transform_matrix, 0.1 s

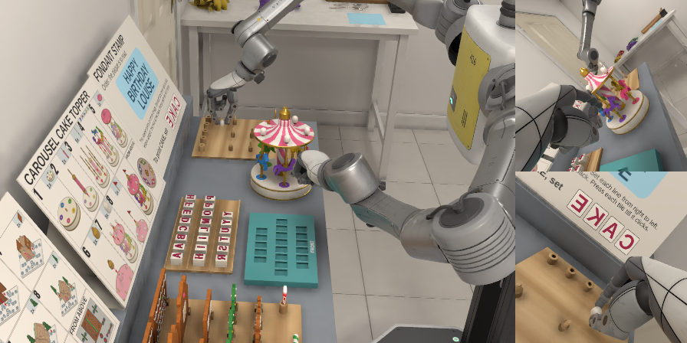R 694 -337 946, 0 0 -100, 100 5 0, 3, tips 16 37 134, 17 64 136, 7 48 76, -11 43 68. L 473 116 1009, 30 -34 -89, -28 86 -42, 0, tips 27 -85 102, 31 -119 131, 5 -44 70, -10 -41 63. Base. Camera 559 1314 1768, 1 -86 -51, -100 -3 3
right matrix: -0.050 0.999 -0.001 0.694 0.999 0.050 -0.001 -0.337 -0.001 -0.001 -1.000 0.946; gripper: 0.003; thumb: 0.016 0.037 0.134; index: 0.017 0.064 0.136; middle: 0.007 0.048 0.076; ring: -0.011 0.043 0.068
left matrix: -0.912 -0.284 0.296 0.473 -0.379 0.861 -0.339 0.116 -0.159 -0.421 -0.893 1.009; gripper: 0.000; thumb: 0.027 -0.085 0.102; index: 0.031 -0.119 0.131; middle: 0.005 -0.044 0.070; ring: -0.010 -0.041 0.063
base: 0.000 0.000 0.000

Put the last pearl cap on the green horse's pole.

right matrix: -0.032 0.999 -0.002 0.678 0.999 0.032 -0.001 -0.313 -0.001 -0.002 -1.000 0.976; gripper: 0.000; thumb: 0.017 0.044 0.132; index: 0.018 0.056 0.134; middle: 0.007 0.048 0.074; ring: -0.011 0.043 0.065
left matrix: -0.912 -0.284 0.297 0.472 -0.379 0.861 -0.340 0.117 -0.159 -0.422 -0.893 1.009; index: 0.031 -0.118 0.131; middle: 0.005 -0.043 0.070
